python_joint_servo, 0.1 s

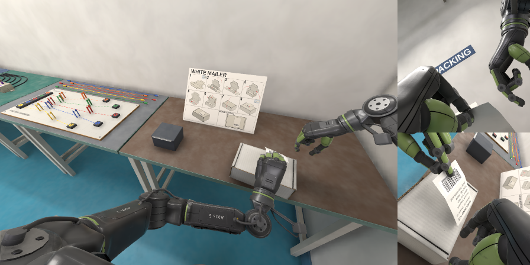R joints 76 37 -62 58 105 -86 -68, 576 -230 1001, 0 1 -100, 7 100 1, 18, tips 14 24 124, 15 70 125, 6 43 75, -10 40 66, -21 39 60. L joints 37 2 -81 91 -74 -73 93, 501 -125 1013, 95 -15 -26, -26 2 -96, 0, tips 15 -42 124, 17 -51 125, 6 -45 63, -10 -43 56, -22 -42 51. Torso joints 450. Base. Head 18 42. Camera 103 24 1426, 71 23 -67, 31 -95 0
right.servo_j([1.328, 0.654, -1.089, 1.013, 1.837, -1.499, -1.189])
right.gripper.move(0.018)
right.move_thumb(0.014, 0.024, 0.124)
right.move_index(0.015, 0.070, 0.125)
right.move_middle(0.006, 0.043, 0.075)
right.move_ring(-0.010, 0.040, 0.066)
right.move_little(-0.021, 0.039, 0.060)
left.servo_j([0.650, 0.035, -1.411, 1.585, -1.299, -1.280, 1.617])
left.gripper.move(0.000)
left.move_thumb(0.015, -0.042, 0.124)
left.move_index(0.017, -0.051, 0.125)
left.move_middle(0.006, -0.045, 0.063)
left.move_ring(-0.010, -0.043, 0.056)
left.move_little(-0.022, -0.042, 0.051)
torso.move(0.450)
base.move(0.000, 0.000, 0.000)
head.move(0.314, 0.732)

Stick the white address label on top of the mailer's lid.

right.move_thumb(0.015, 0.024, 0.124)
left.servo_j([0.649, 0.040, -1.410, 1.590, -1.299, -1.280, 1.618])
left.move_thumb(0.019, -0.060, 0.116)
left.move_index(0.021, -0.029, 0.116)
